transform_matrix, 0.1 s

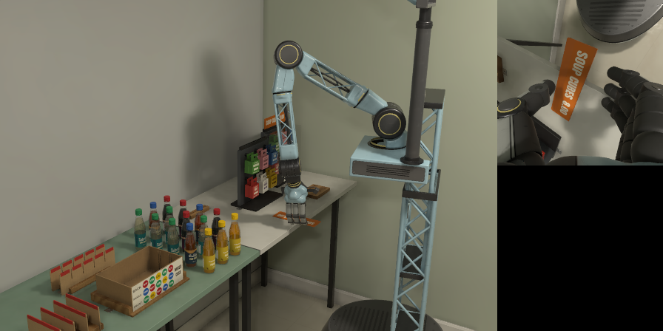R 409 65 863, -7 -42 -90, -5 91 -42, 84, tips 0 -55 176, 30 52 178, 0 52 178, -30 52 179. Base. Camera -191 2467 1901, 32 -90 -31, -94 -33 0
matrix: -0.996 -0.045 -0.071 0.409 -0.011 0.907 -0.422 0.065 0.084 -0.420 -0.904 0.863; gripper: 0.084; thumb: 0.000 -0.055 0.176; index: 0.030 0.052 0.178; middle: 0.000 0.052 0.178; ring: -0.030 0.052 0.179
base: 0.000 0.000 0.000

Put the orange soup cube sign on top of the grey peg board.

matrix: -0.996 -0.077 -0.051 0.398 -0.035 0.828 -0.560 0.080 0.085 -0.556 -0.827 0.862; index: 0.030 0.053 0.178; middle: 0.000 0.053 0.178; ring: -0.030 0.053 0.179
